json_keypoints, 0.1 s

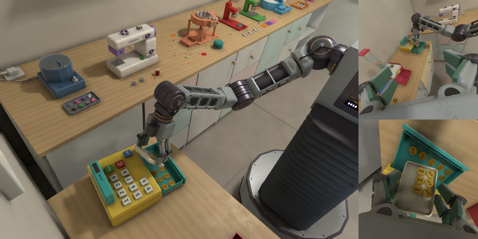R 743 -458 119, 32 2 -95, -4 100 1, 89. L 458 81 383, 39 -79 -47, -90 -44 -1, 112. Camera 1072 -66 818, -53 -45 -72, -71 70 8
{"right": {"points": [703.8, -460.4, 232.4, 745.1, -512.0, 118.4, 740.5, -403.1, 119.6]}, "left": {"points": [410.4, 176.2, 438.6, 398.4, 52.1, 381.8, 516.9, 110.2, 383.4]}}

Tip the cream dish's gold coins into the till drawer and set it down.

{"right": {"points": [704.0, -459.6, 234.5, 745.2, -506.6, 120.5, 741.0, -407.0, 121.6]}, "left": {"points": [410.3, 175.9, 438.6, 398.3, 51.9, 381.8, 516.9, 109.9, 383.5]}}
